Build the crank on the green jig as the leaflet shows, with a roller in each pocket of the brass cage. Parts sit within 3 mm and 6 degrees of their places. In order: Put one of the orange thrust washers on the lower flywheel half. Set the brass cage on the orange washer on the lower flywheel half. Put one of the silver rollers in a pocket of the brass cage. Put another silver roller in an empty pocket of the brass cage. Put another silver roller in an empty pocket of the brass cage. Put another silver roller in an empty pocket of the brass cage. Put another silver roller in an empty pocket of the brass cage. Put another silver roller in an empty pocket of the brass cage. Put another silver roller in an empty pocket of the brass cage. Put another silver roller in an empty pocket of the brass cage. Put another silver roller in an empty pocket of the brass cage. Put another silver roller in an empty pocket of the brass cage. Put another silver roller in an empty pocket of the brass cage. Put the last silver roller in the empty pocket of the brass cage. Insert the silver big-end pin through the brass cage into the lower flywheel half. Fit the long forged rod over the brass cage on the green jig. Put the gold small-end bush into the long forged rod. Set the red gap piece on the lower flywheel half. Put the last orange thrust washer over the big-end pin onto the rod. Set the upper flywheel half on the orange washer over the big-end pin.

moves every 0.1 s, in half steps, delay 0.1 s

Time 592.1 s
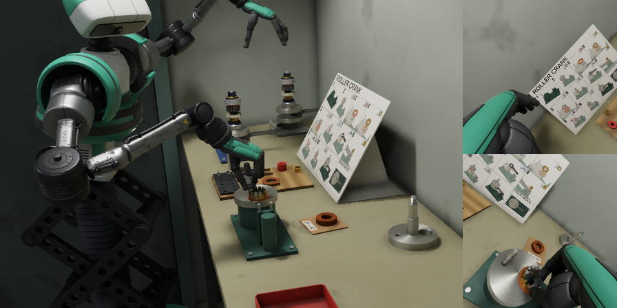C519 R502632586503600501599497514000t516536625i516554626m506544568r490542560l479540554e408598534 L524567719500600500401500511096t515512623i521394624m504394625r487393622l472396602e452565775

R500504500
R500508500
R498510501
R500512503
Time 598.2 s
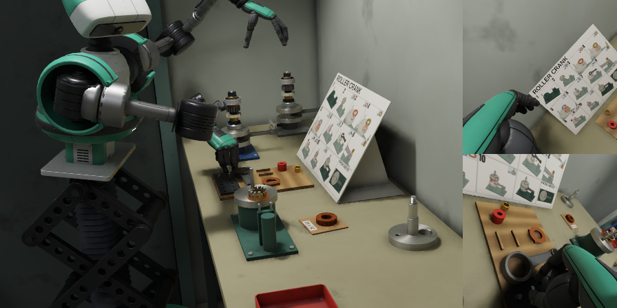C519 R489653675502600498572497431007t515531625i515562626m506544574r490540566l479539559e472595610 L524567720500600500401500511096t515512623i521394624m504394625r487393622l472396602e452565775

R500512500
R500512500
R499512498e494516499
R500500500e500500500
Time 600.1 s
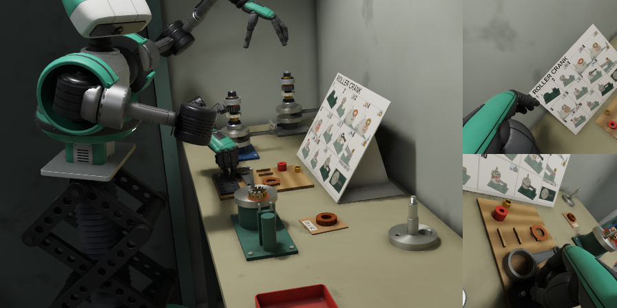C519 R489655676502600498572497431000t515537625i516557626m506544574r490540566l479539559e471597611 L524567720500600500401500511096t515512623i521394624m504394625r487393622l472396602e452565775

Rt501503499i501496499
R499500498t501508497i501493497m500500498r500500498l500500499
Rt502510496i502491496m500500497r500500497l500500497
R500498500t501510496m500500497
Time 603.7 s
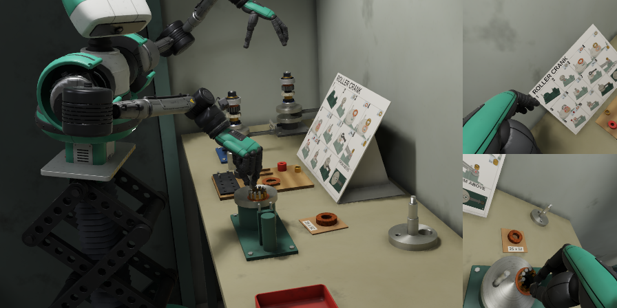C519 R502629589503600499591497460000t516539624i516556626m507545563r490543556l478542551e426565533 L524567719500600500401500511096t515512623i521394624m504394625r487393622l472396602e452565775

R498500501
R495500504
R495504504t500509497
R497508502
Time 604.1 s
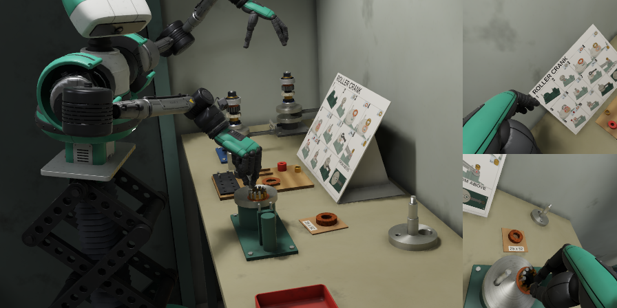C519 R502629589503600499591497460000t516539624i516556626m507545563r490543556l478542551e426565533 L524567719500600500401500511096t515512623i521394624m504394625r487393622l472396602e452565775

R500510500
R500510500
R500510500
R500508500
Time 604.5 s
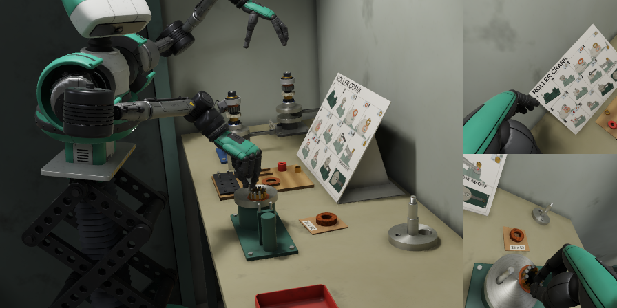C519 R502631589503600499591497460000t515539624i516556626m507545563r490543556l478542551e427566533 L524567719500600500401500511096t515512623i521394624m504394625r487393622l472396602e452565775

R500504500
R500506500
R499510498
R500512497
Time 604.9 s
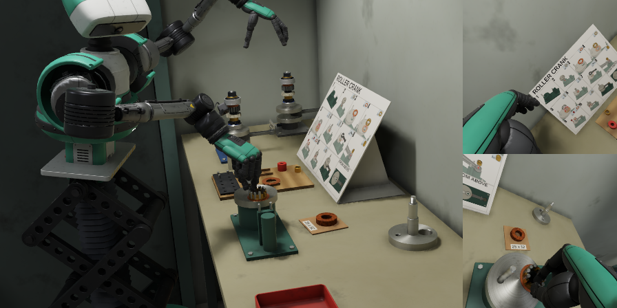C519 R502633589503600499591497460000t515539624i516556626m507545563r490543556l478542551e427566533 L524567719500600500401500511096t515512623i521394624m504394625r487393622l472396602e452565775

R500510497
R499506498
R500500500
R500498500
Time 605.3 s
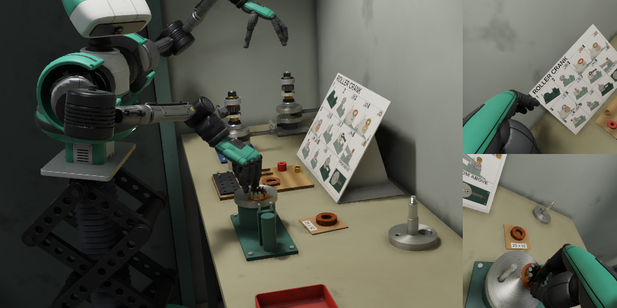C519 R502634589503600499591497460000t515540624i516556626m507545563r490543556l478542551e427566533 L524567720500600500401500511096t515512623i521394624m504394625r487393622l472396602e452565775

Rt501508498i502488496
hold
hold
hold
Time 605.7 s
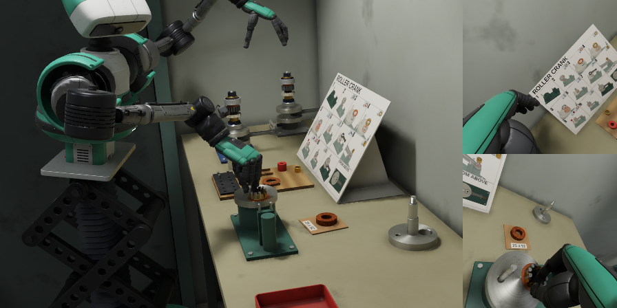C519 R502634589503600499591497460000t515539625i517556626m507545563r490543556l478542551e427566533 L524567719500600500401500511096t515512623i521394624m504394625r487393622l472396602e452565775

Rt501508498i501490497
Rt500503499i500496499
Rt500499500i500501500
hold
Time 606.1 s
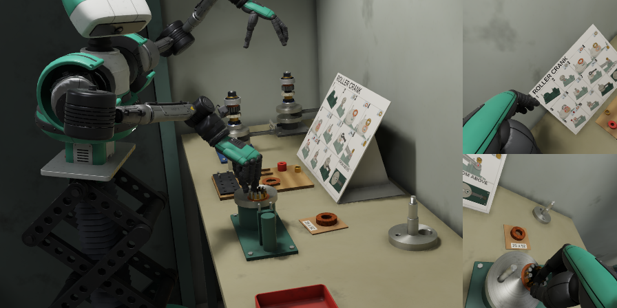C519 R502634589503600499591497460000t515538625i516557627m507545563r490543556l478542551e427566533 L524567719500600500401500511096t515512623i521394624m504394625r487393622l472396602e452565775

Rt500498500i500502500
Rt500498500i500502500
Rt500495500i499504500m500500501
Rt500495499i499505499m500501503r500499502l500499501
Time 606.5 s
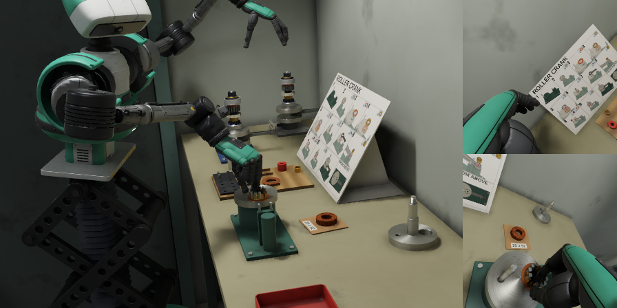C519 R502634589503600499591497460002t515535625i516559626m507545563r490543556l478542551e427566533 L524567719500600500401500511096t515512623i521394624m504394625r487393622l472396602e452565775

Ri499503499m500499507r500498506l501498505
Rm500499504r500498504l500498504
Rm500498506r500498507l501498506
hold
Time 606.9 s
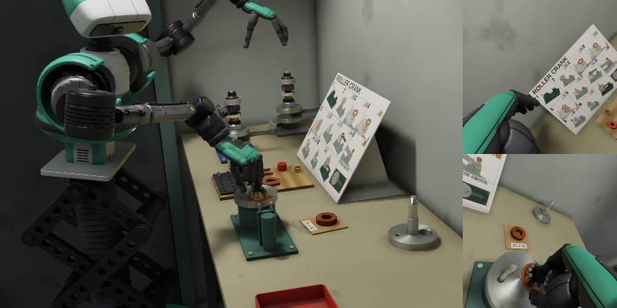C519 R502634589503600499591497460007t515532624i515562625m507544569r490541561l478540555e427566533 L524567719500600500401500511096t515512623i521394624m504394625r487393622l472396602e452565775

R500498500m500499504r500499505l501499504
R498480501r500500502
R498458504m499500502
R495436519500498500500
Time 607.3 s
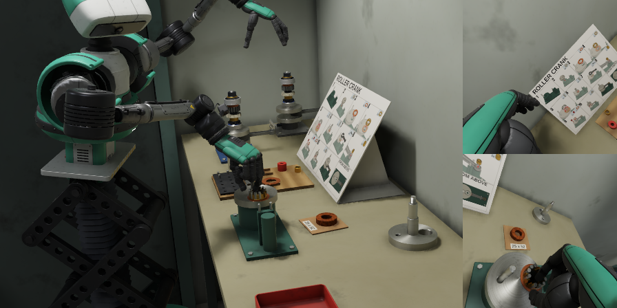C519 R502630589503600499591497460006t515531624i515562625m507543573r490540566l479539559e426566533 L524567719500600500401500511096t515512623i521394624m504394625r487393622l472396602e452565775

R491428540500494500500
R485442568500492500500
R476468590498492501500e565466531
R473494602498492501500e581466548
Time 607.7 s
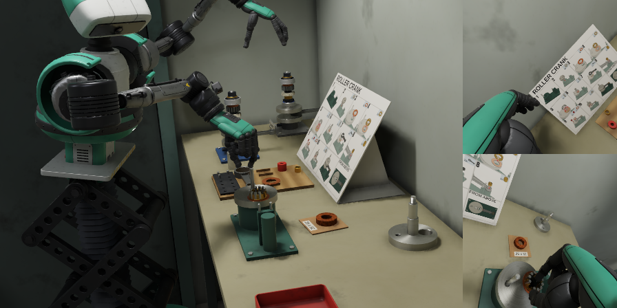C519 R499619602503600499593497464006t515531624i515562625m506543574r490540566l479539559e433560536 L524567719500600500401500511096t515512623i521394624m504394625r487393622l472396602e452564775

R474508604500490500500e586472555
R473522602501490502500e586484565
R476526602501492502500e587492569
R475536601500492500500e587500579
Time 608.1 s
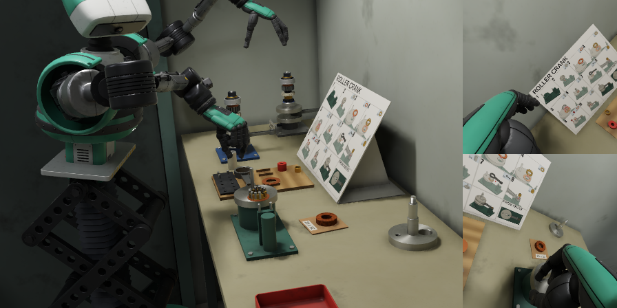C519 R494622623503600499595497470006t515531624i515562625m506543574r490540566l479539559e451556549 L524567719500600500401500511096t515512623i521394624m504394625r487393622l472396602e452564775

R476538600502492499500e581510587
R475542598500490500500e573516590
R477542597500490500500e565524596
R475546595500490500500e556526598
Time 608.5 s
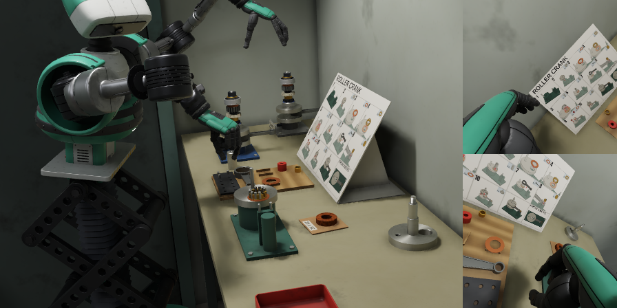C519 R489631643503600498597497476006t515531624i515562625m506543574r490540566l479539559e467559568 L524567719500600500401500511096t515512623i521394624m504394625r487393622l472396602e452564775

R476550592503492500500e546534598
R477552591503492500500e537536596
R477554591500492500500e529540596
R478552583500492500500e519542592
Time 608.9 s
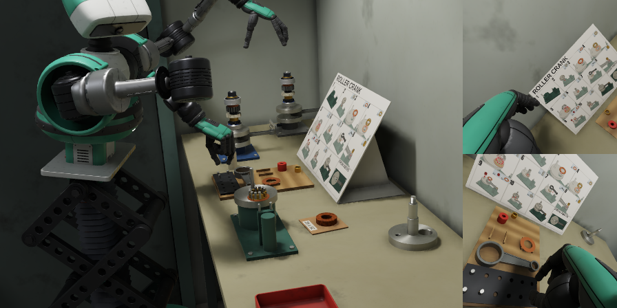C519 R485641662503600499598497481006t515531624i515562625m506543574r490540566l479539559e475566588 L524567719500600500401500511096t515512623i521394624m504394625r487393622l472396602e452564775

R481550573502492499500e512538577
R485544555
R491536537
R496522518500498500500
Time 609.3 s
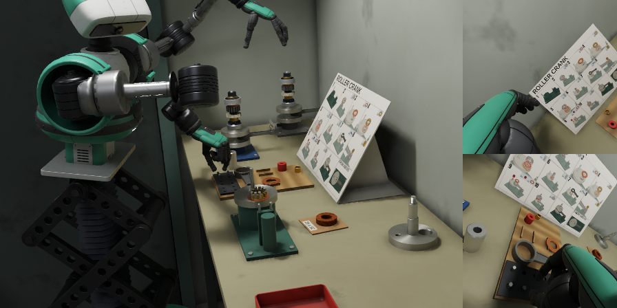C519 R481651674503600499599497485006t515531624i515562625m506543574r490540566l479539559e477573601 L524567720500600500401500511096t515512623i521394624m504394625r487393622l472396602e452565775

R498508507
hold
hold
hold
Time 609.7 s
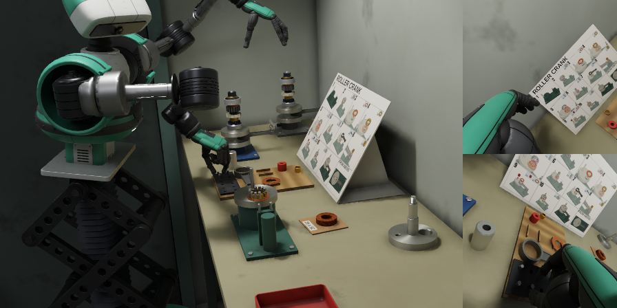C519 R481652675503600499599497485006t515531624i515562625m506543574r490540566l479539559e476574602 L524567720500600500401500511096t515512623i521394624m504394625r487393622l472396602e452565775

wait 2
R502502499
R502506499
R503510498
R502510499
R502512499
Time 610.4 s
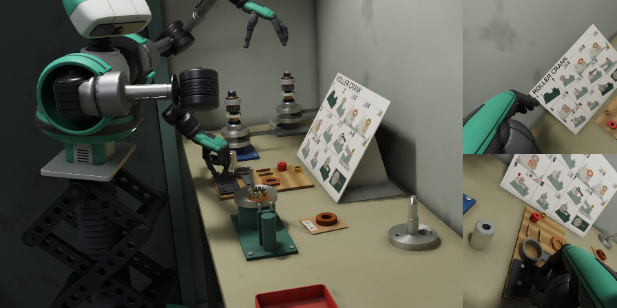C519 R482653675503600499599497486006t515531624i515562625m506543574r490540566l479539559e476575602 L524567720500600500401500511096t515512623i521394624m504394625r487393622l472396602e452565775

R500512500
R499512498
R497510500
R500500500
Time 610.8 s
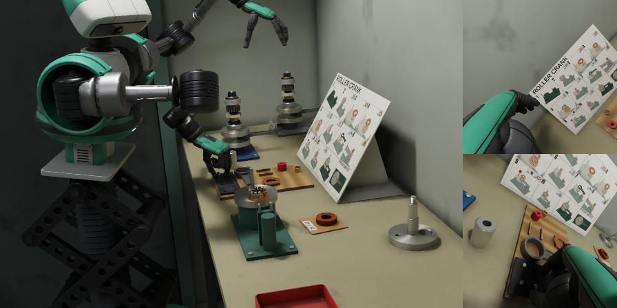C519 R482655675503600499599497485006t515532624i515562625m506543574r490540566l479539559e476576602 L524567720500600500401500511096t515512623i521394624m504394625r487393622l472396602e452565775

hold
Rt500499501
hold
hold
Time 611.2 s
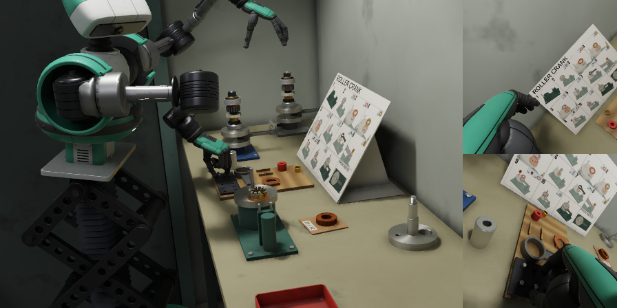C519 R482655675503600499599497485006t515532624i515562625m506543574r490540566l479539559e476576602 L524567719500600500401500511096t515512623i521394624m504394625r487393622l472396602e452565775

hold
R499500498
Rt501500500
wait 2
R498500501t500505500i501495500
hold
Ri501495500
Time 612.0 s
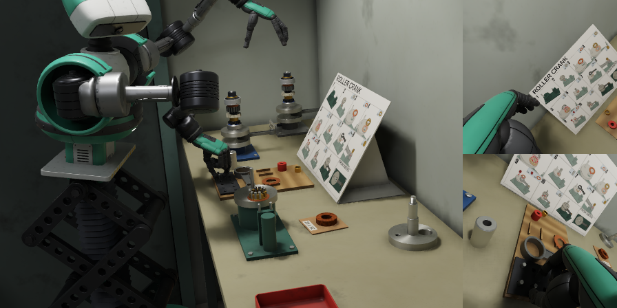C519 R481655675503600499599497485001t515535625i516559626m506543574r490540566l479539559e476576602 L524567719500600500401500511096t515512623i521394624m504394625r487393622l472396602e452565775

Rt500505500i500495500
Rt500505500i500495500
Rt500503500i500494500
R500500500t500504498i500496498
